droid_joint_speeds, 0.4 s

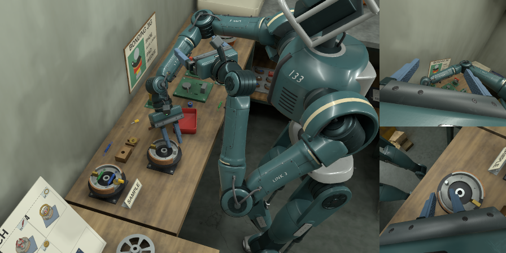R joints 81 36 -104 87 -60 58 -77, 447 -77 899, -23 52 -82, 92 40 0, 33. L joints 53 11 -28 134 -126 71 19, 376 -55 1298, 40 -91 -7, -92 -40 2, 110. Torso joints 442. Base. Camera 492 860 1888, -8 -71 -70, -99 10 0

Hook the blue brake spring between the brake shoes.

[0.16, 0.17, 0.00, 0.23, -0.07, -0.25, 0.62, 0.70, 0.00, 0.00, 0.00, 0.00, 0.00, 0.00, 0.00, 0.00, 0.000, 0.000, 0.000, 0.000]
